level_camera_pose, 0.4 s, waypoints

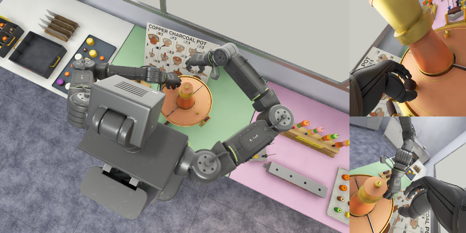R 89 851 450, -2 100 4, -93 -3 35, 30, tips 13 18 105, 20 61 105, 6 60 105, -9 34 55, -18 33 50. L -10 1037 450, -1 100 -1, -93 -1 -37, 31, tips 13 -18 104, 20 -61 105, 5 -61 105, -8 -34 53, -18 -33 48. Base. Camera 1228, 0 96 26, 100 0 0
R522713362498600504407497535030t500500500i500500500m500500500r500500500l500500500 L498759362499600499407499463031t500500500i500500500m500500500r500500500l500500500 B500500500

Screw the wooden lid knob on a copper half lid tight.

Rt500499500m500500501r500500501 L498759363500600500431500427030t500499500i500501500r500500502l500500501
